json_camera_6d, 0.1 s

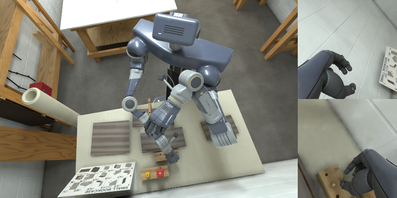R 176 412 1104, 8 40 91, 62 70 -36, 6, tips 15 31 125, 16 61 125, 7 43 74, -10 40 66, -21 39 60. L 20 122 609, -18 75 63, 69 -36 63, 30, tips 15 -25 124, 24 -69 125, 6 -69 125, -10 -40 66, -22 -39 59. Base. Camera 2031, -8 -40 -91
{"right": {"position": [0.176, 0.412, 1.104], "rotation": [0.778, -0.599, 0.189, 0.622, 0.696, -0.359], "gripper": 0.006, "thumb": [0.015, 0.031, 0.125], "index": [0.016, 0.061, 0.125], "middle": [0.007, 0.043, 0.074], "ring": [-0.010, 0.040, 0.066], "little": [-0.021, 0.039, 0.060]}, "left": {"position": [0.020, 0.122, 0.609], "rotation": [-0.699, -0.551, 0.456, 0.692, -0.358, 0.627], "gripper": 0.030, "thumb": [0.015, -0.025, 0.124], "index": [0.024, -0.069, 0.125], "middle": [0.006, -0.069, 0.125], "ring": [-0.010, -0.040, 0.066], "little": [-0.022, -0.039, 0.059]}, "base": [0.000, 0.000, 0.000]}

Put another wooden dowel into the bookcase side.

{"right": {"position": [0.176, 0.418, 1.115], "rotation": [0.780, -0.597, 0.189, 0.620, 0.697, -0.360], "gripper": 0.006, "thumb": [0.015, 0.031, 0.125], "index": [0.015, 0.062, 0.125], "middle": [0.007, 0.043, 0.074], "ring": [-0.010, 0.040, 0.066], "little": [-0.021, 0.039, 0.060]}, "left": {"position": [0.021, 0.123, 0.609], "rotation": [-0.699, -0.550, 0.456, 0.691, -0.358, 0.627], "gripper": 0.030, "thumb": [0.015, -0.025, 0.124], "index": [0.024, -0.070, 0.126], "middle": [0.006, -0.070, 0.126], "ring": [-0.010, -0.040, 0.067], "little": [-0.021, -0.039, 0.059]}, "base": [0.000, 0.000, 0.000]}
